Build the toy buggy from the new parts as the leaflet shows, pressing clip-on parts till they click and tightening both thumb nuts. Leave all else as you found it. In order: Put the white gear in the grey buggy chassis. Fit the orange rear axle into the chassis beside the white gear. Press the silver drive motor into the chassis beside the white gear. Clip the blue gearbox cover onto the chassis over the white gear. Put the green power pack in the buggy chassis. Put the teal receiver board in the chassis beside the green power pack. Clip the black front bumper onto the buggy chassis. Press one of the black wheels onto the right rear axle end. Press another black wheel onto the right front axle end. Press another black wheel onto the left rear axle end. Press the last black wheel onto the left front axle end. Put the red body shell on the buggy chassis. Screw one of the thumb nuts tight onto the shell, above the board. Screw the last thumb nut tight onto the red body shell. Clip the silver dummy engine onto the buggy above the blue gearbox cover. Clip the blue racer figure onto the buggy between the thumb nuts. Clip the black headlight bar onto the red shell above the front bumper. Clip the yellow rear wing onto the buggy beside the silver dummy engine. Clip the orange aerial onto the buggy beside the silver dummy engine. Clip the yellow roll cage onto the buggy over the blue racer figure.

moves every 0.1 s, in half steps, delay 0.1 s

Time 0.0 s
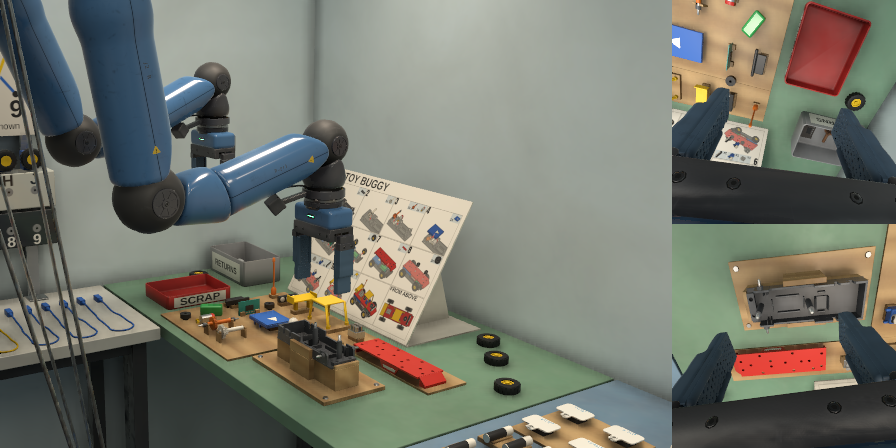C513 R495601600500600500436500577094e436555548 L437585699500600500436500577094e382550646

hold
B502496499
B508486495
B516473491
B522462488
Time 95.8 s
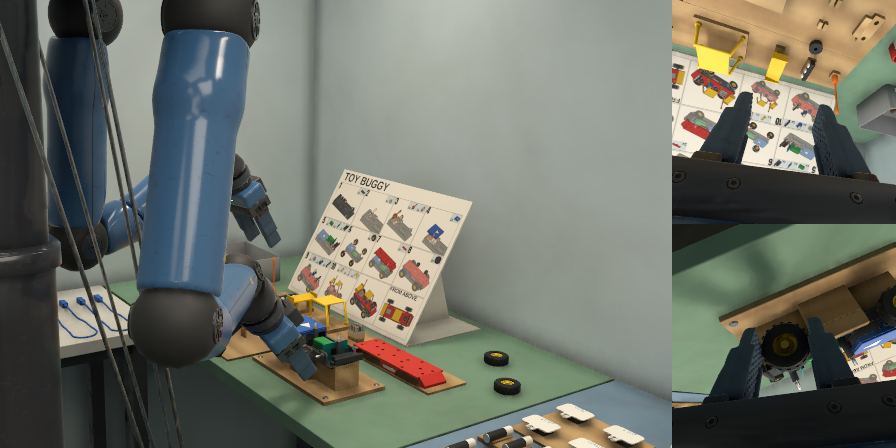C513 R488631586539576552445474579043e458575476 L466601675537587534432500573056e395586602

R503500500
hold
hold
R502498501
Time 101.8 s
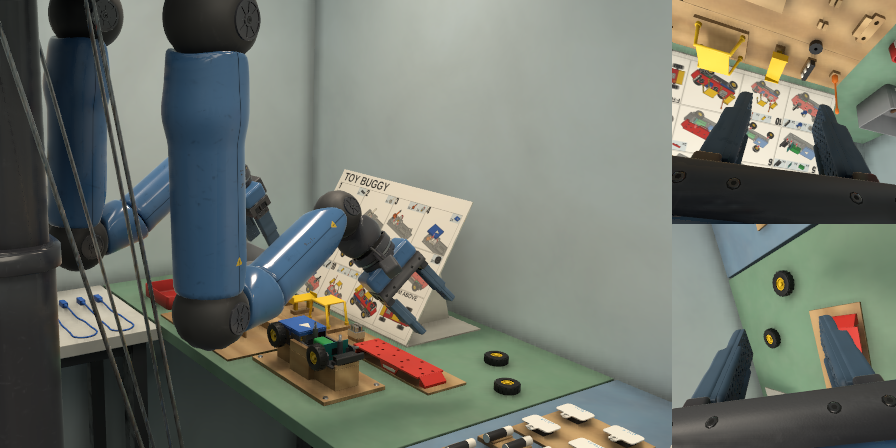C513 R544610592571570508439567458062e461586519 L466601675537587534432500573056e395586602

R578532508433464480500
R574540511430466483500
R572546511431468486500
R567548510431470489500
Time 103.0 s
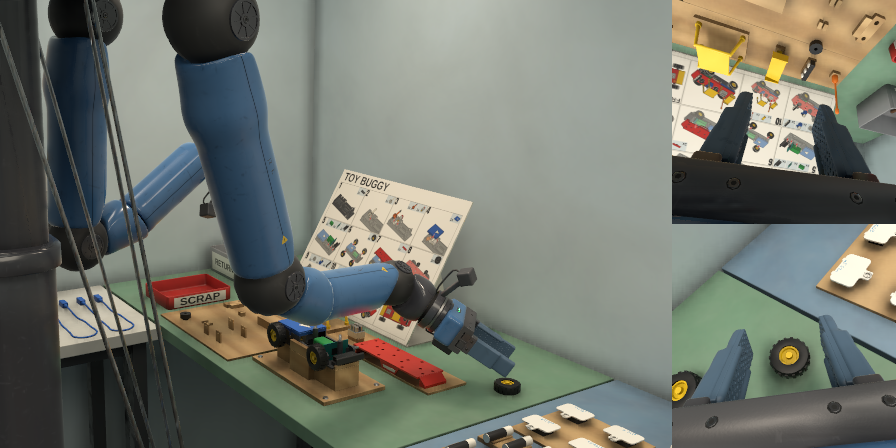C513 R574631595584551484481501402062e478582542 L466601674537587534432500573056e395586602

R500514503499500502500
R500524503499498504500
R502528501499498504500
R503528500
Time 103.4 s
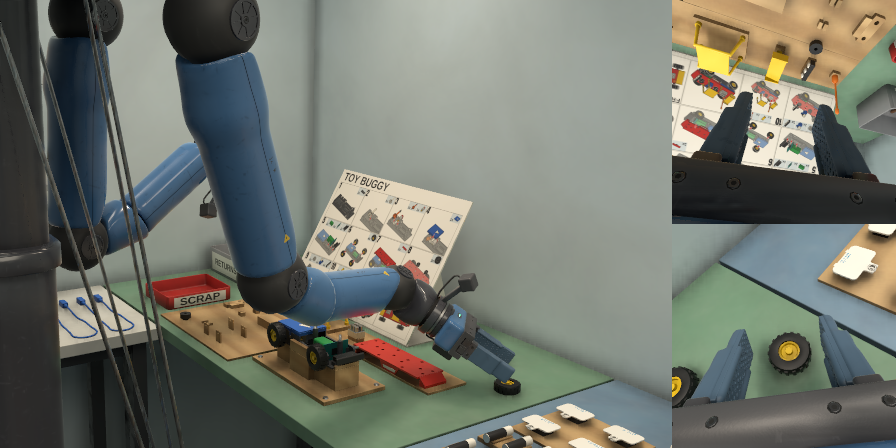C513 R574634595584553484482500402062e479581543 L466601675537587534432500573056e395586602

R504524498
R503520500
R502512501
hold
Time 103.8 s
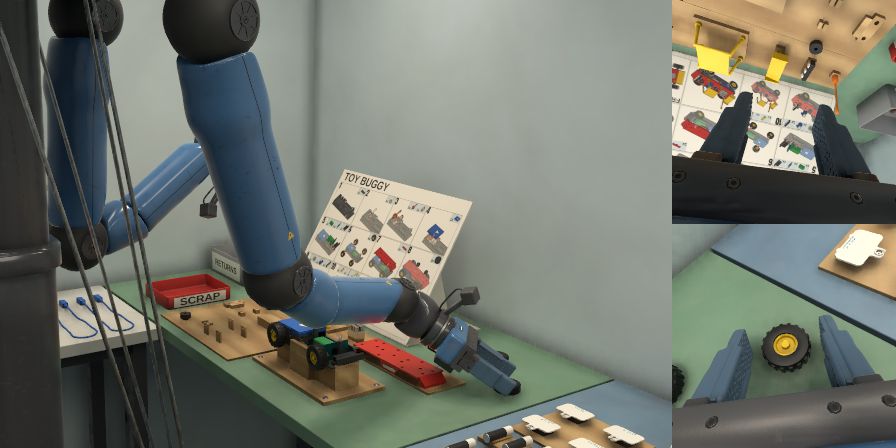C513 R575639595583553484482500402062e481581545 L466601674537587534432500573056e395586602

hold
R498500499500500500460
R500500497500500500460
R500500500500500500460
hold
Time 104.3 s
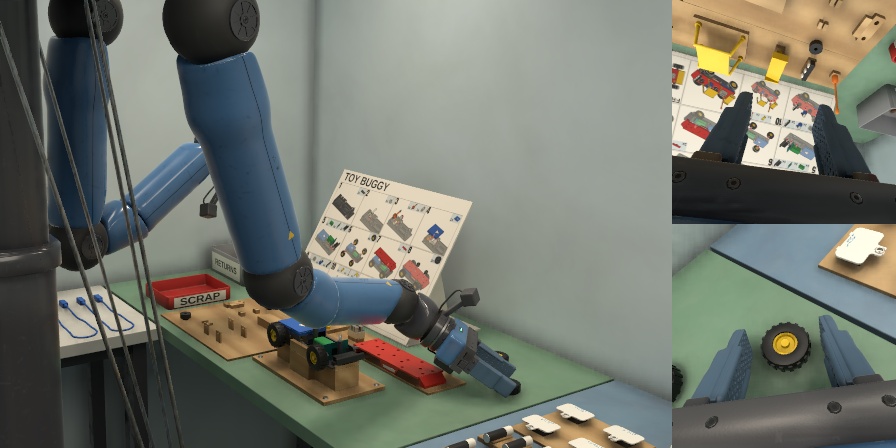C513 R575640595583553484482500402062e481581545 L466601674537587534432500573056e395586602

R500498500
R500498500500500500460
R500500500500500500490
R500500500500500500490
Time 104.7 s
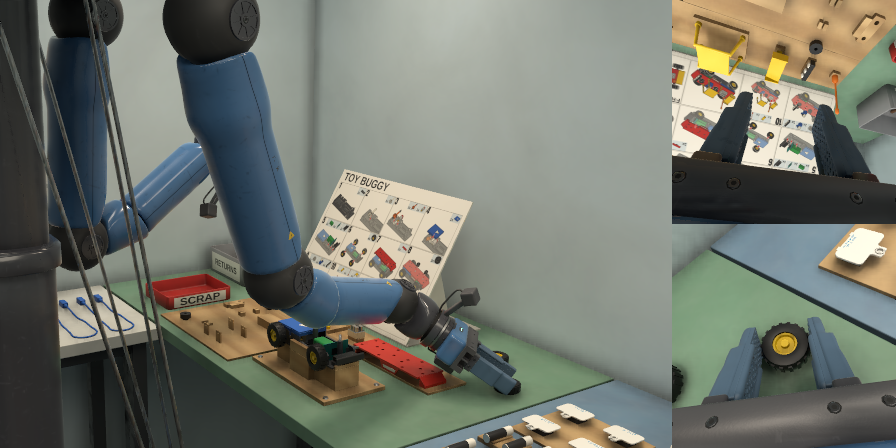C513 R575640595583553484482500402043e481580545 L466601675537587534432500573056e395586602

R500498500500500500490
hold
hold
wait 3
R500482500
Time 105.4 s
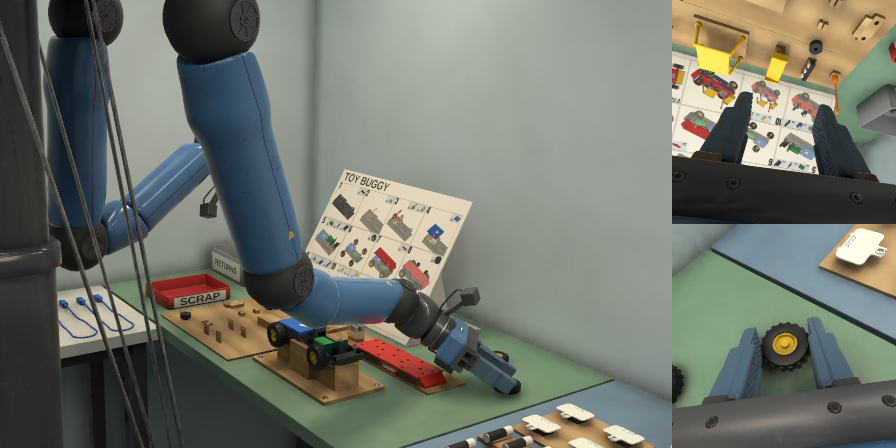C513 R575640595583553484482500402043e481580545 L466601674537587534432500573056e395586602

R496464502498500503500
R476458512494496518500
R453460527488492536500
R429466542483486552500
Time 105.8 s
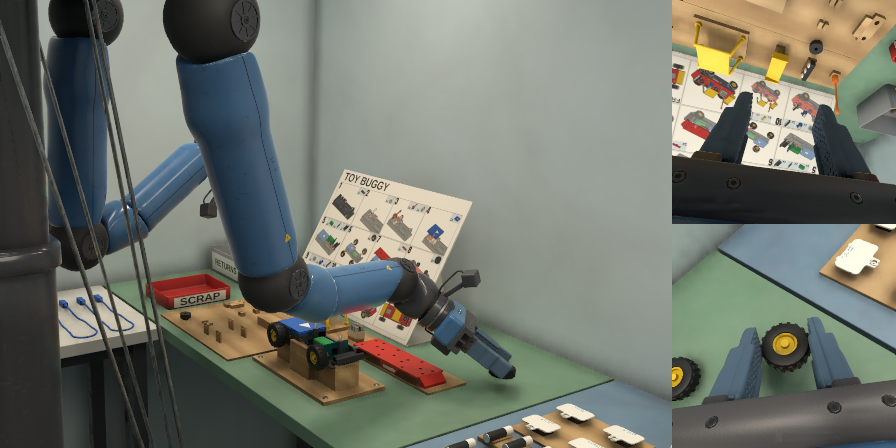C513 R572632597578560484484495401043e479581543 L466601674537587534432500573056e395586602

R413472550479480564500
R404480556482476571500
R403486557486476572500
R400492558489474572500
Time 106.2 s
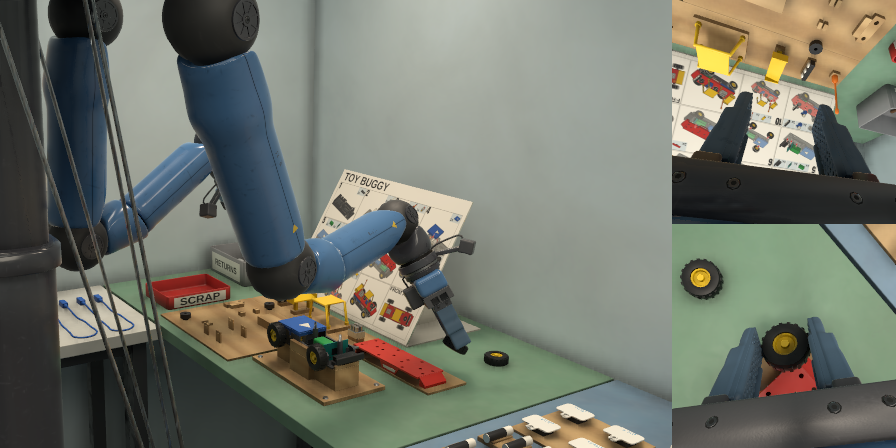C513 R552627608544588484506479402043e482579549 L466601675537587534432500573056e395586602

R397498558492472571500
R395502557497470570500
R397504555502470571500
R398508556506470572500
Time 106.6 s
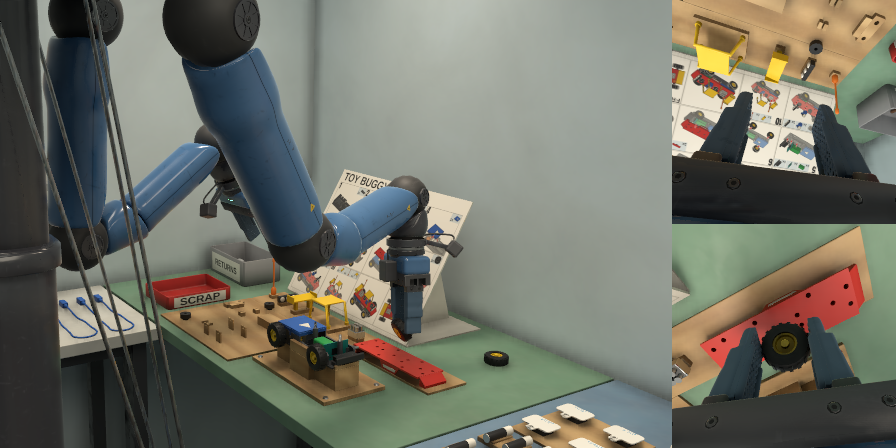C513 R530627621497599485538487408043e488572561 L466601674537587534432500573056e395586602

R401510556510472570500
R410510548512478561500
R421508539512482551500
R434506521510488537500
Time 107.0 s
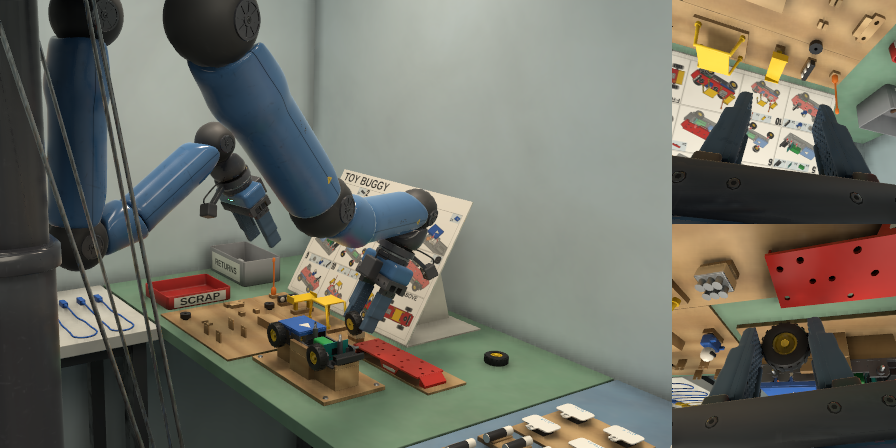C513 R509629632454588487555516418043e495562573 L466602675537587534432500573056e395586602

R451502499
R465502484502500504500
R476500482
R487498488
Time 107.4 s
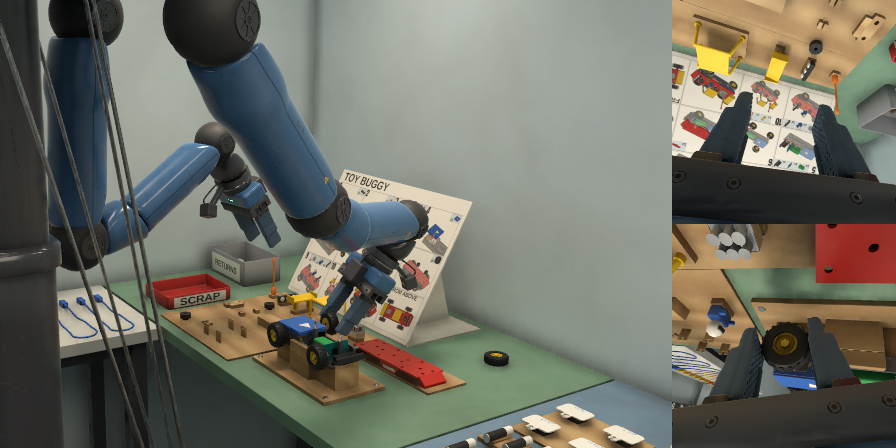C513 R499630632444582488555526421043e493562573 L466602675537587534432500573056e395586602

R494500495
hold
hold
hold
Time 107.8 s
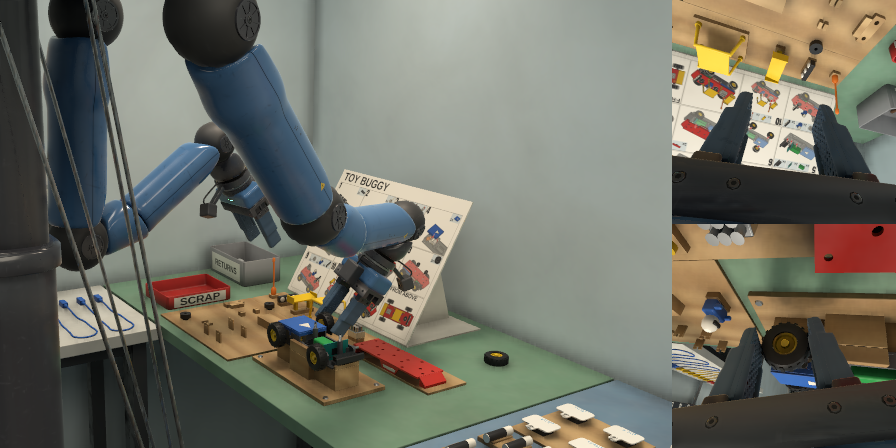C513 R498630631444582488555526421043e492564571 L466602675537587534432500573056e395586602

R500500497
R495500494
R493500492501500498500
R490500493
R490498493
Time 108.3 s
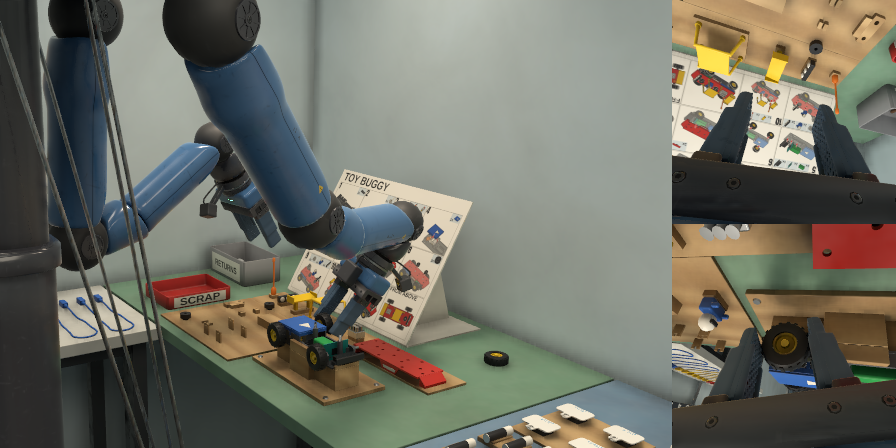C513 R497630630444582488555526421043e491566569 L466601674537587534432500573056e395586602

R490500493
R492500494
R490498493
R490500493
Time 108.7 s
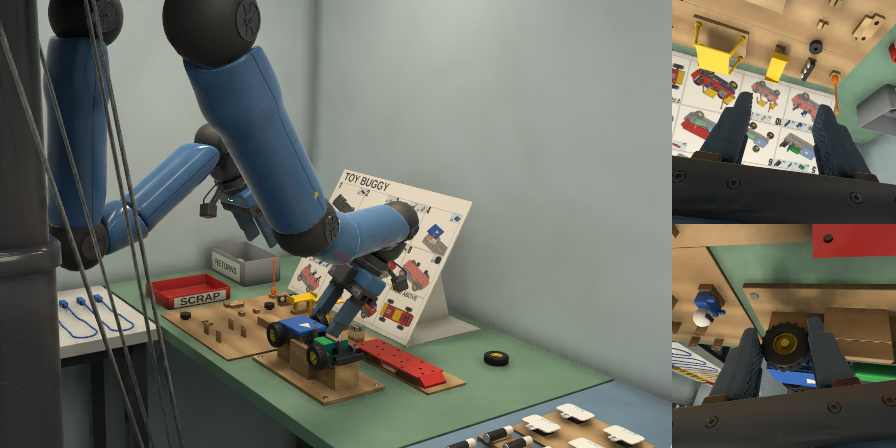C513 R495630629445582488555526421043e489568567 L466601675537587534432500573056e395586602

R490500493
R487500490
R484502488
R479502484
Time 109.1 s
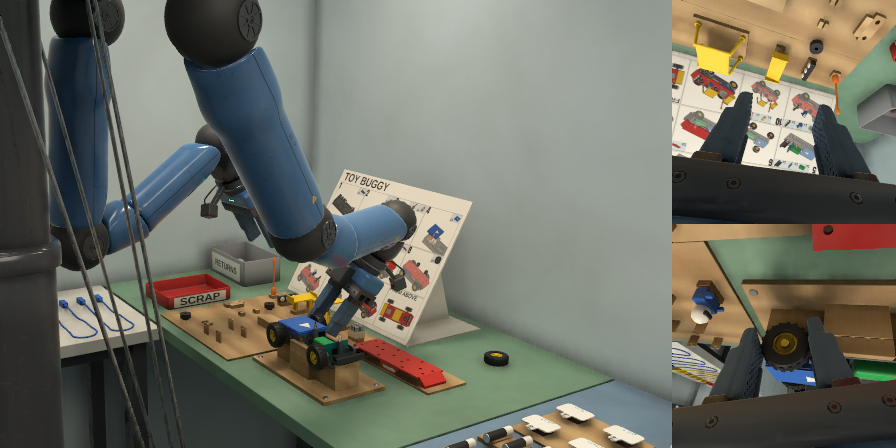C513 R495630628445583489555526421043e488570565 L466602675537587534432500573056e395586602

R476502482
R476502482
hold
hold
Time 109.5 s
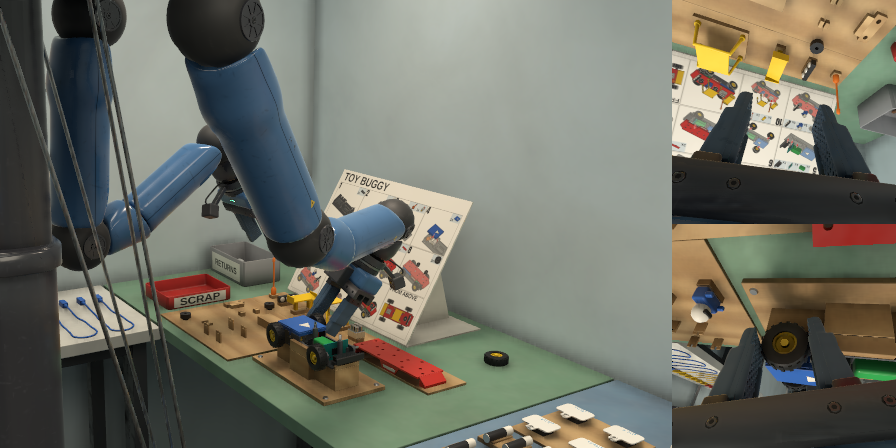C513 R494630628446584490555526421043e486571564 L466602675537587534432500573056e395586602

R487504490
R495504496496498505513
R497502498
hold
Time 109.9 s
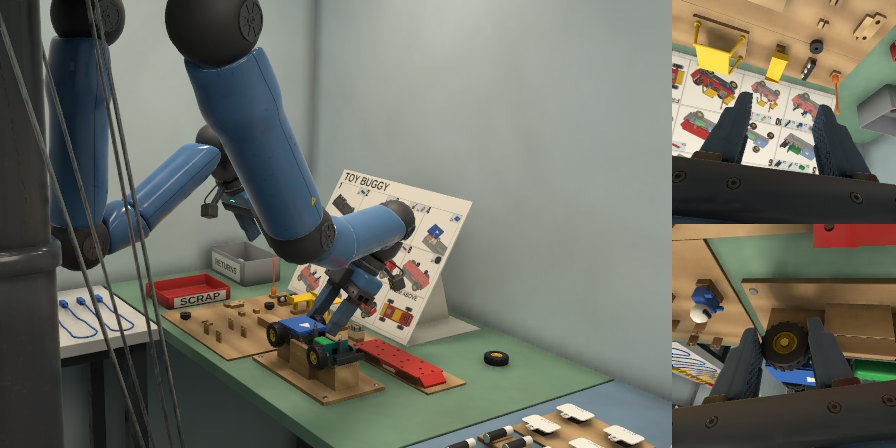C513 R494630628445583489555526421043e487570565 L466602675537587534432500573056e395586602

hold
hold
hold
hold
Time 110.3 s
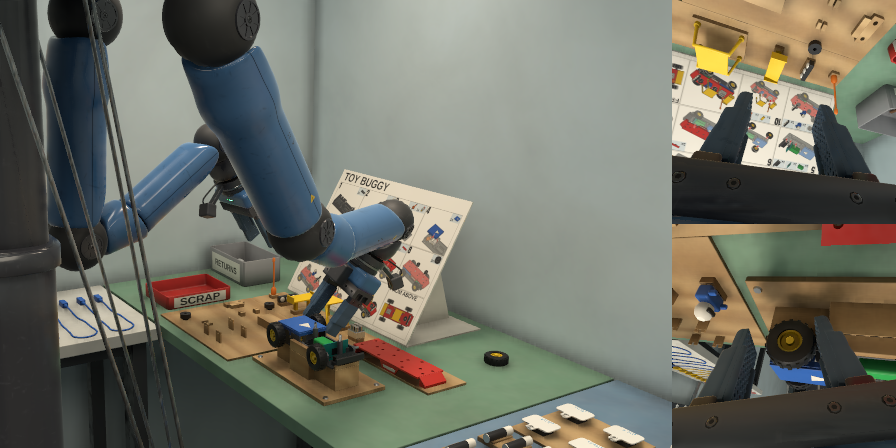C513 R493629629445583489555526421055e487569566 L465602675537587534432501573056e394586602

hold
hold
hold
hold
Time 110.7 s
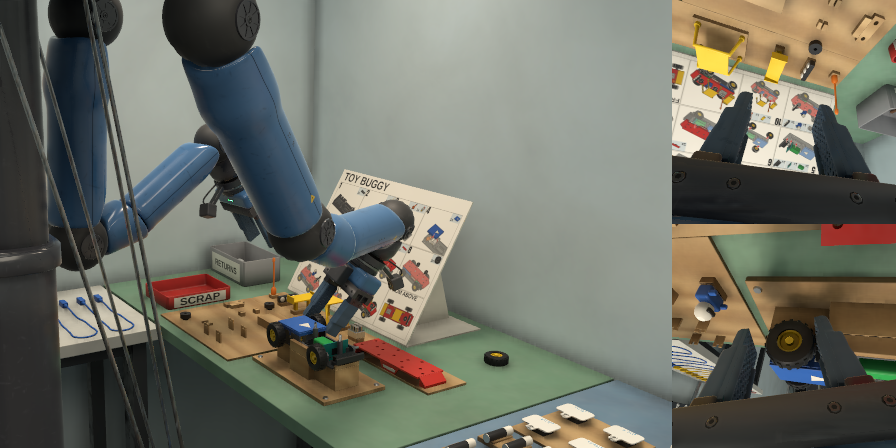C513 R493629629445582489555527421055e488569566 L465602675537587534432501573056e395586602

R511492498502500494500
R522478507507502488500
R529466514509504484500
R528468516510506483500
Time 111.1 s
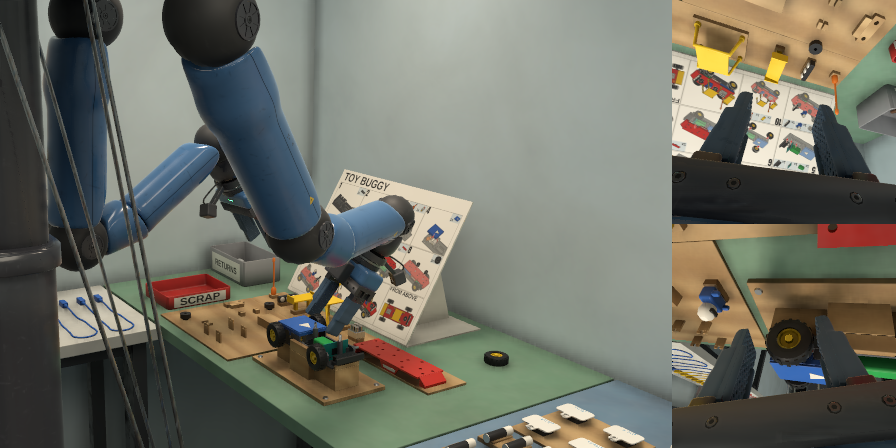C513 R496627630448585492556526421056e487570565 L466602675537587534432501573056e395586602

R538474516512506477500
R558482513511508468500
R585500503513514452500
R608516493514516438506
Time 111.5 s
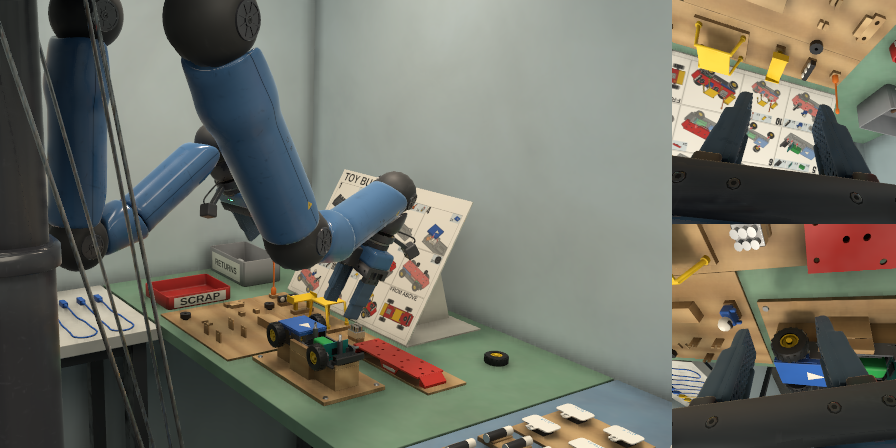C513 R505622633465594502556523420056e486572562 L466601674537587534432501573056e395586602

R620520487516518432500
R622518486519518432500
R622516486520518430500
R621514488521518431500
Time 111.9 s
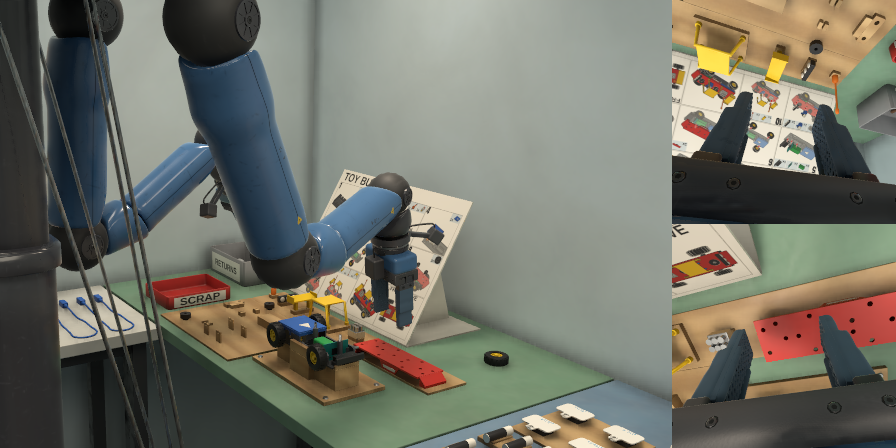C513 R530625630514598515552506415062e482577554 L466601674537587534432500573056e395586602

R620512487526518432500
R618508486527516433500
R607506487527514437500
R594506488525512444500
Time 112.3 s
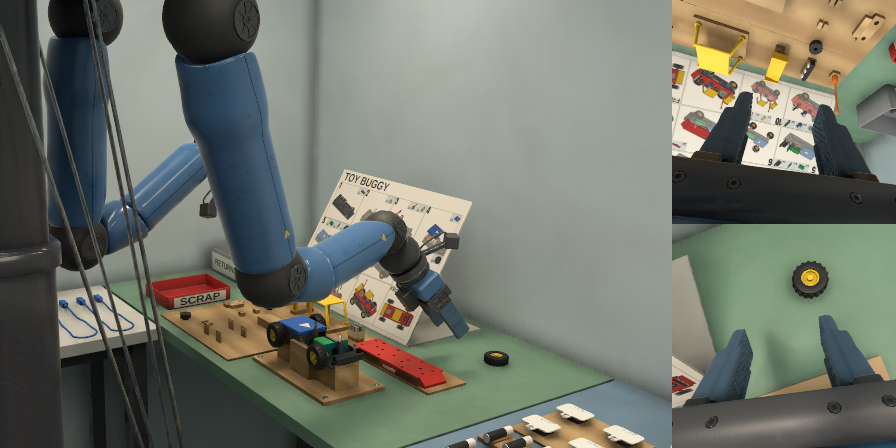C513 R557628627562575525540498408062e478581545 L466601675537587534432501573056e395586602

R570514493519506457500
R546526499512502474500
R524526501507500488500
R507514500
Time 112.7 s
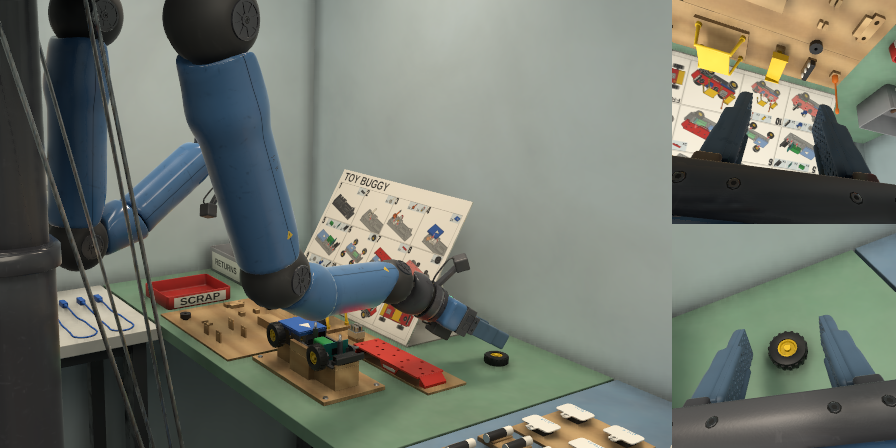C513 R574631626583548529534499406062e480580546 L466601674537587534432500573056e395586602

hold
hold
R500514503500502500500
R502528507
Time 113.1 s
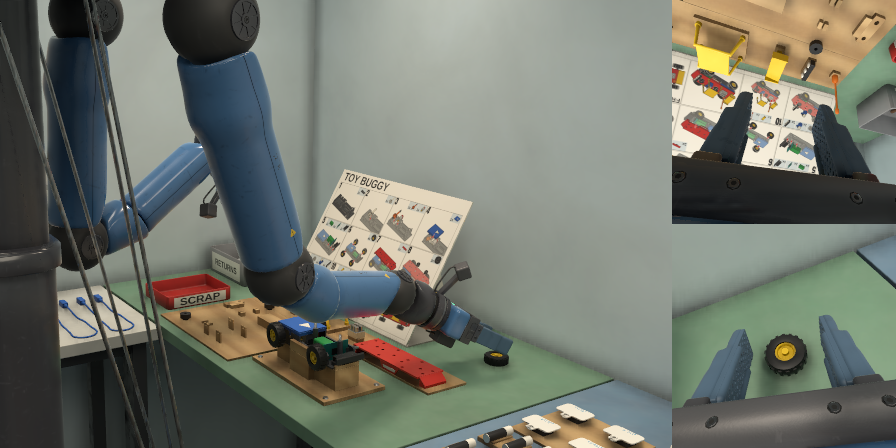C513 R574633626584546530534500406062e481580547 L466601674537587534432500573056e395586602

R505532506
R505528504
R503516502
R500504500
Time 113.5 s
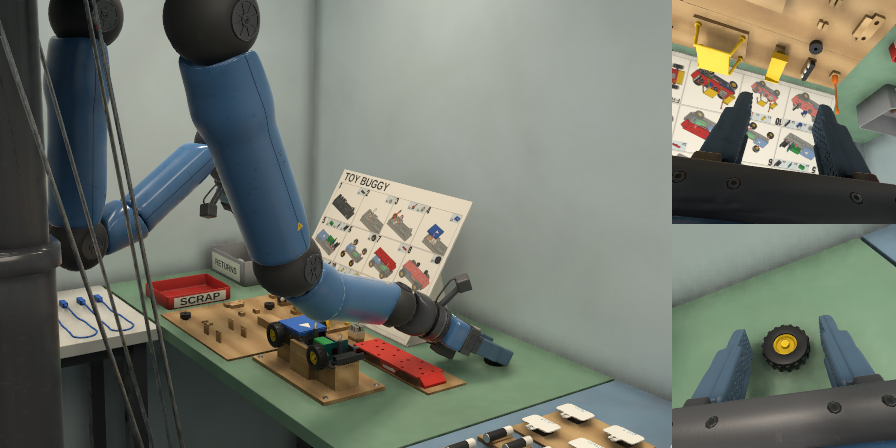C513 R575639627584546529533499406062e484578551 L466602675537587534432500573056e395586602

hold
R498498499500500500460
R500498500500500500460
R500500500500500500460
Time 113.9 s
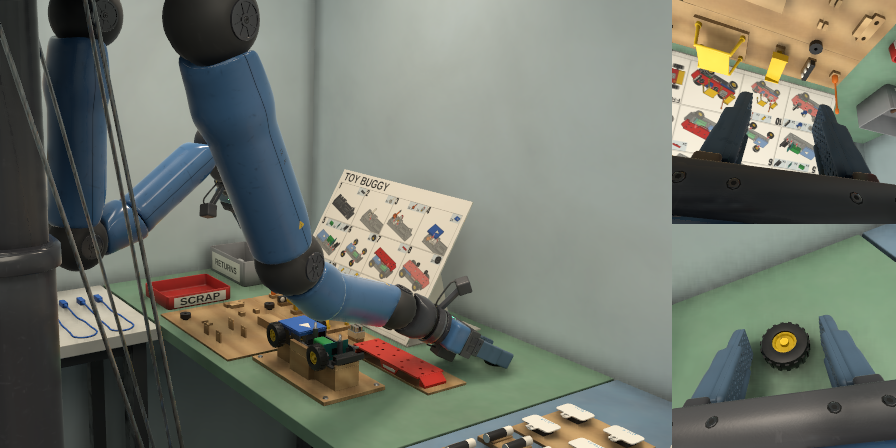C513 R575640627584546529533500406062e484577551 L466601674537587534432500573056e395586602

R500500500500500500460
R500500500500500500460
R500500500500500500490
R500500500500500500490
R500500500500500500490
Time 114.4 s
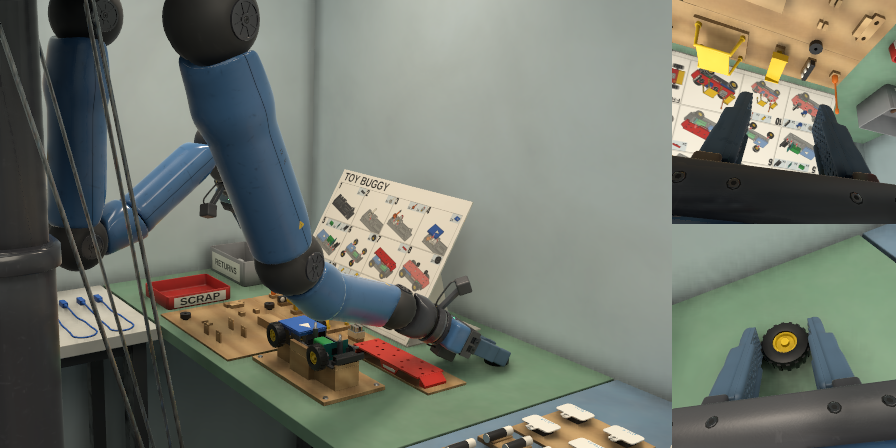C513 R575640627584545530533500406043e484577551 L466601674537587534432500573056e395586602

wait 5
R500496500 L500496500
R500486500e500486500 L500486500e500486500
R500470500e502468501 L500470500e498468499
R500456500e500458500 L500458500e500458500
R498448499e496460495 L498450499e503458502
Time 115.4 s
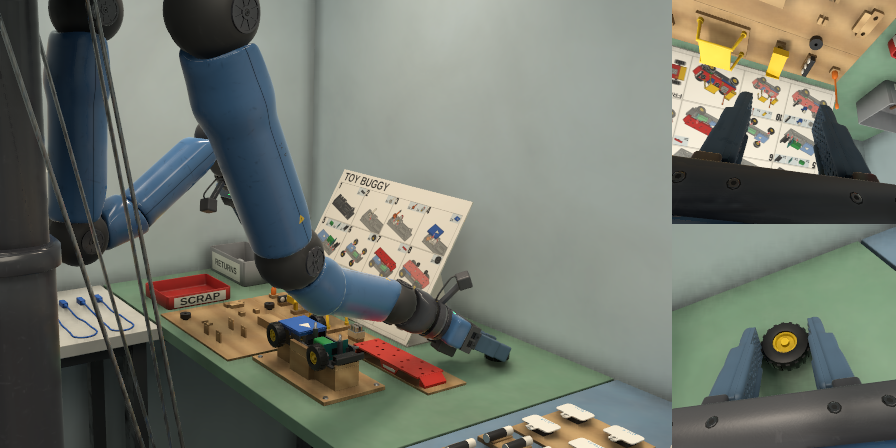C513 R576636627584545530533500406043e484574551 L466598675537587534432500573056e395582603

R500448497e496462495 L498446499e505460504
R500454500e498460499 L500454500e502460501
R500462500e502460501 L500462500e500460500
R500460500e500460500 L500462500e500460500
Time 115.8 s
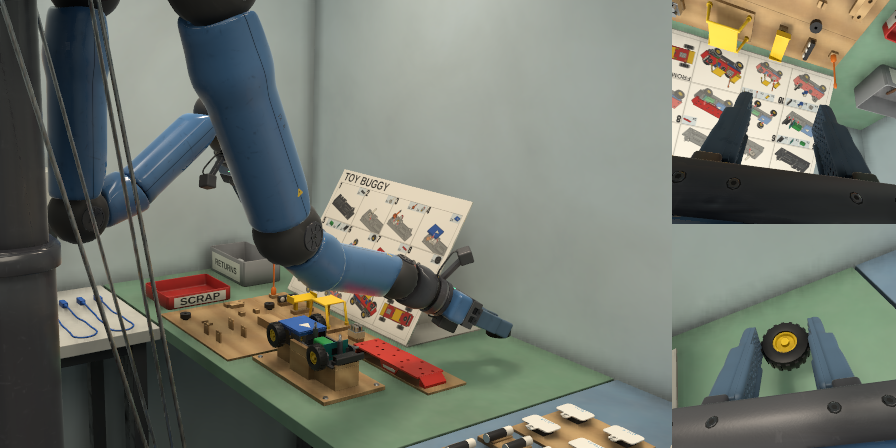C513 R575625627584546530533500406043e484565550 L466587674537587534432500573056e395573603

R500460500e500460500 L500460500e500460500
R500460500e500460500 L500460500e500460500
R500460500e500460500 L500462500e500460500
R500466500e503458502 L500466500e497460498
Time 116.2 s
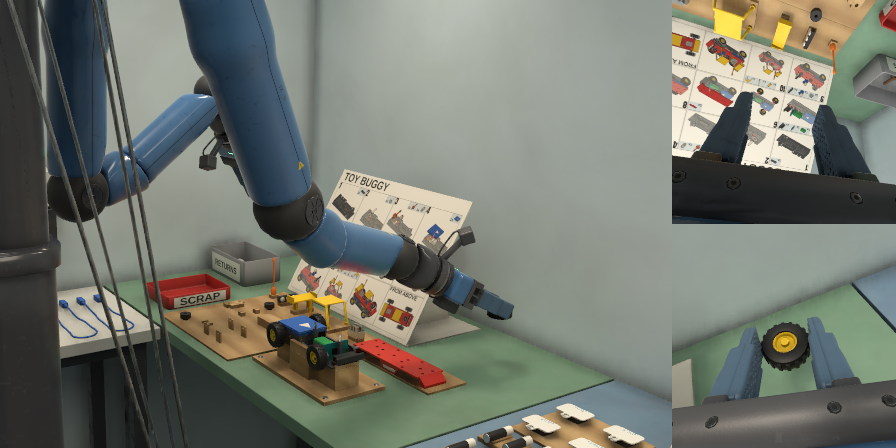C513 R576616627584546530533500406043e484556550 L466578675537587534432500573056e395564603

R500478500e505460506 L500478500e495464494
hold
R500498500
hold
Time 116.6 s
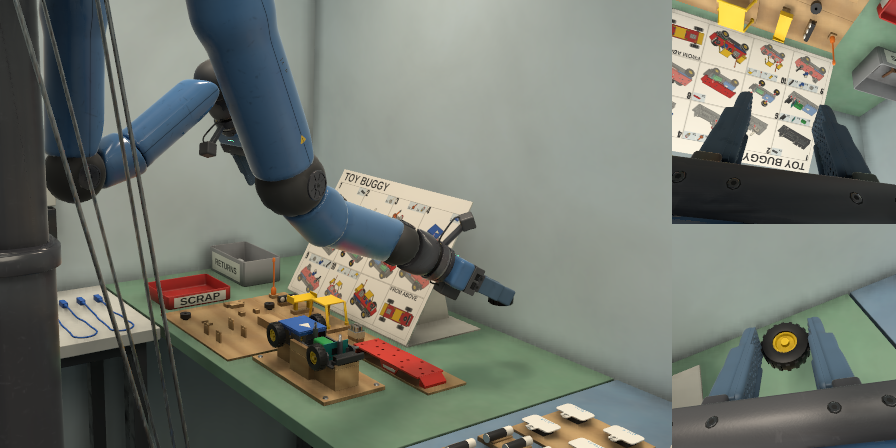C513 R576611627584546529533500406043e485549551 L466573675537587534432500573056e395557602

hold
hold
R483506492492500514500
R464512485481500528500
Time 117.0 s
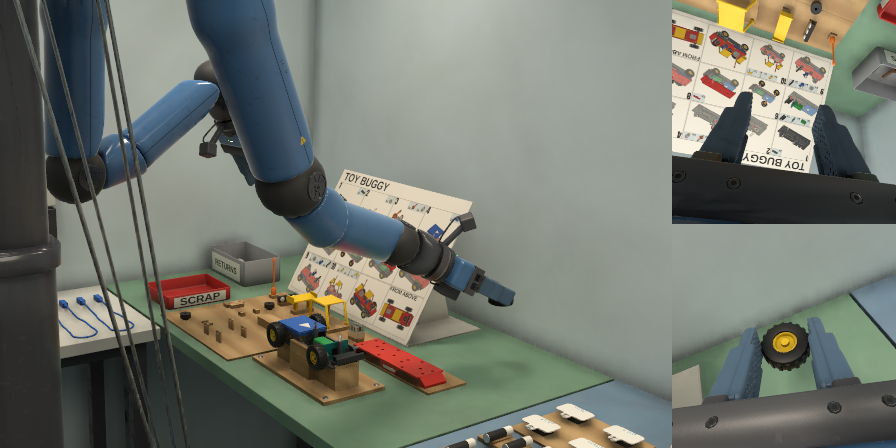C513 R576611627584546529533499406043e484549551 L466573675537587534432500573056e395557602

R449516482476498539500
R436520479471496549500
R427522478468494556500
R419522475465492564500
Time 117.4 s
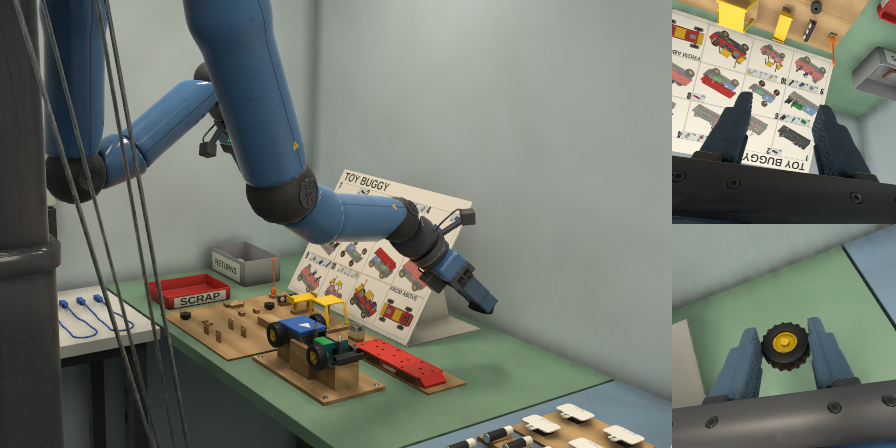C513 R565615623567571520536493407043e482551548 L466573675537587534432500573056e395557602

R413520473464492568500
R411518472464492568500
R409516468466490569500
R409512468467490571500
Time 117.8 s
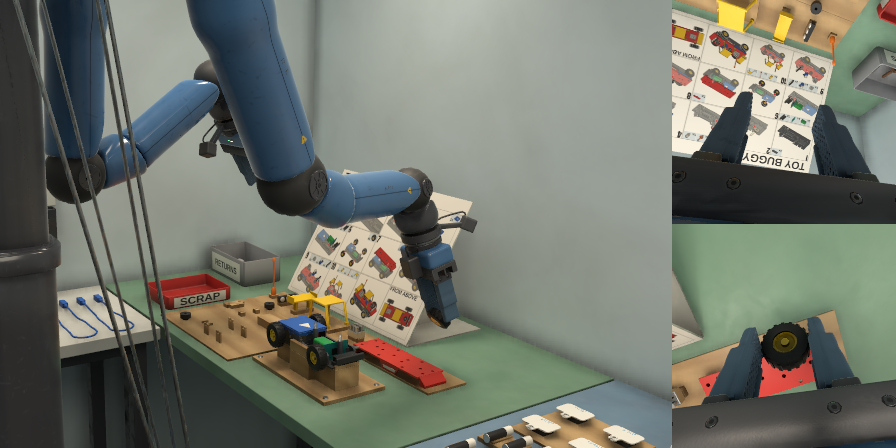C513 R546620617524597501546490412043e486548553 L466573675537587534432500573056e395557602

R414510468469492569500
R424504471472494561500
R433500473477494550500
R446500472487498530500
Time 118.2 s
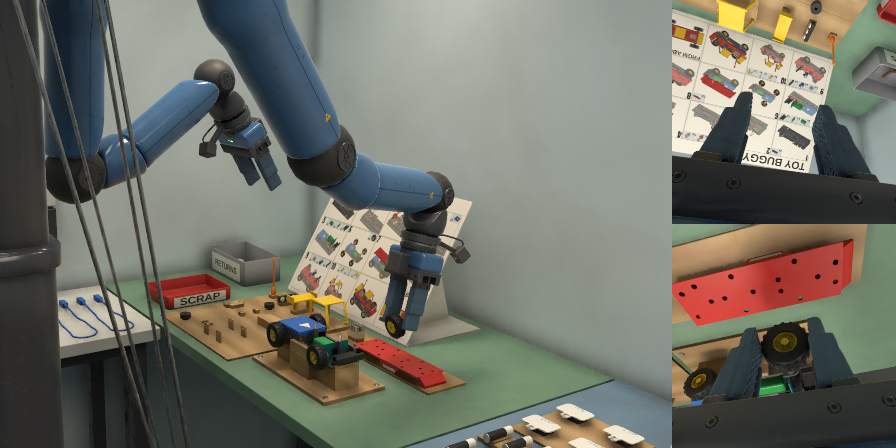C513 R527622611475595480556497417043e496539564 L466573675537587534432500573056e395557602

R460498473
R471498476
R480498483
R489500492
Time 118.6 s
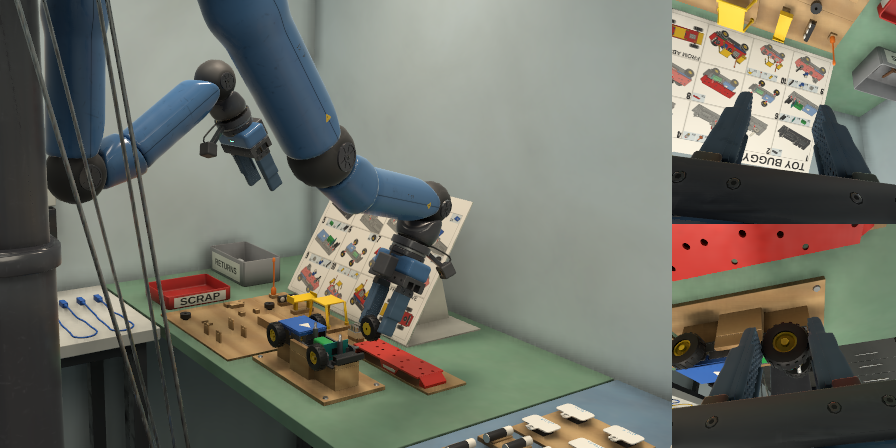C513 R517622606463589475557500418043e494541561 L466573675537587534432500573056e395557602

hold
hold
hold
hold
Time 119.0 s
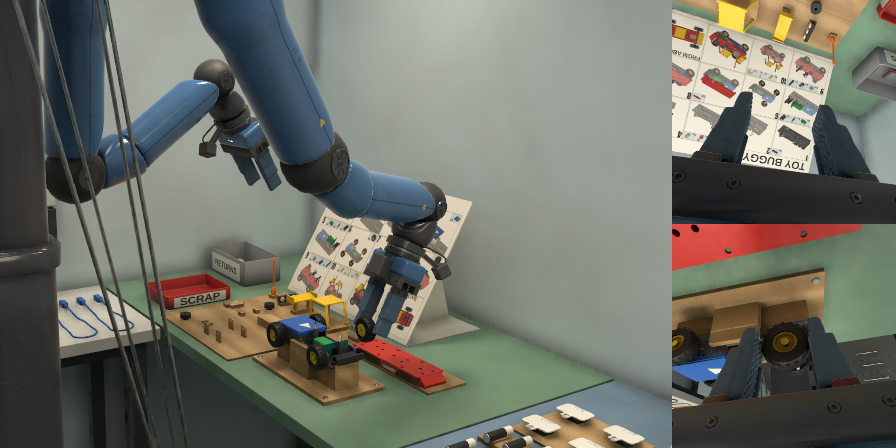C513 R516622605463589474557500418043e492543560 L466573675537587534432500573056e395557602

hold
R500504500 L500502497
R500516500e500516503 L498516499e500518500
R500530500e498534499 L500532500e500534500
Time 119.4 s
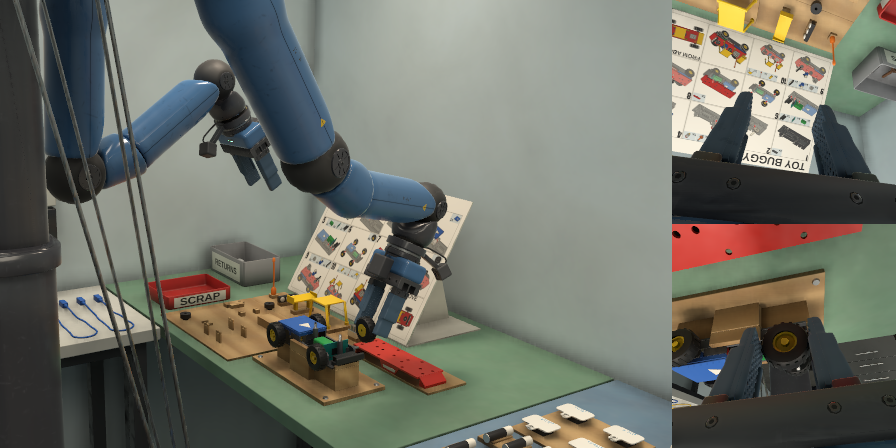C513 R516623605463589474557500418043e493542560 L466574674537587534432500573056e395557602

R500536500e498540499 L502536501e502540501
R500526500e500530500 L502526501e502530501
Re500514500 Le502514501
L498500499
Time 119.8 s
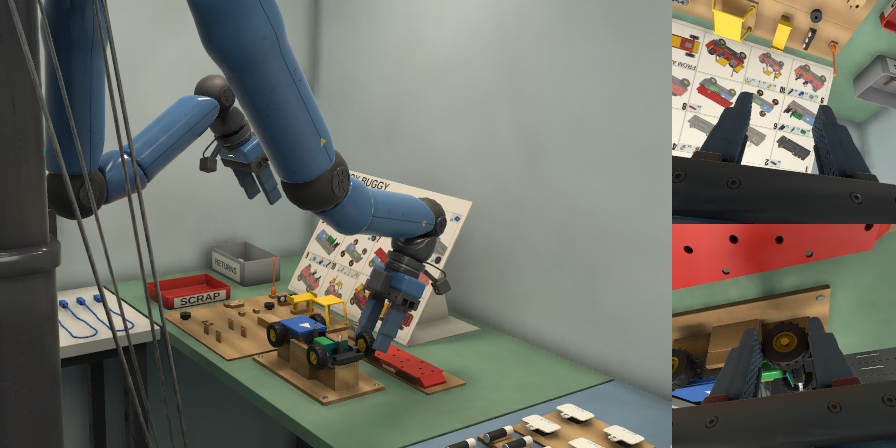C513 R516629605462589474557500418043e493550560 L466581675537587534432500573056e395565602

R500500500
hold
hold
R500500500
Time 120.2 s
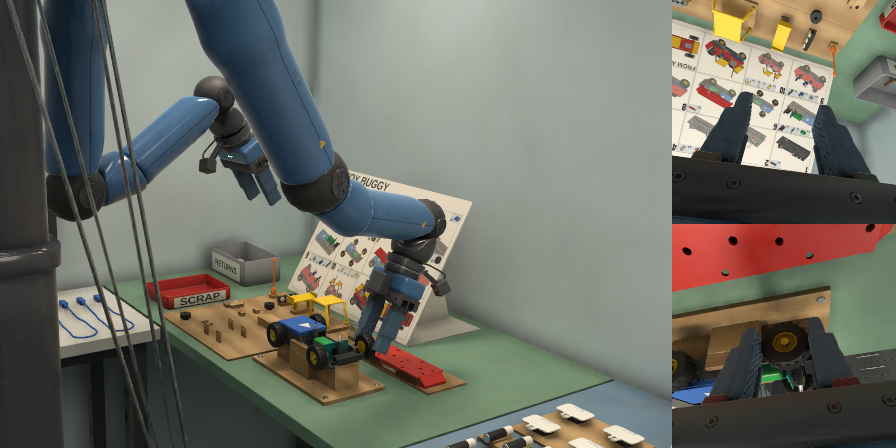C513 R516630605463589474557500418043e493550560 L466581674537587534432500573056e395565602

R498500496500498500500
R495498494
R492498494
R490500493
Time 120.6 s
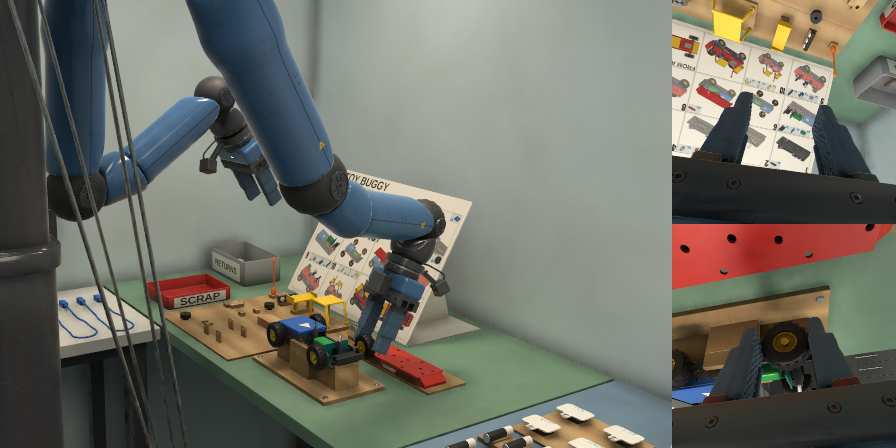C513 R516630605463589474558500418043e492550559 L466581675537587534432500573056e395565602

R490500493
R490500493
R490500493
R490500493
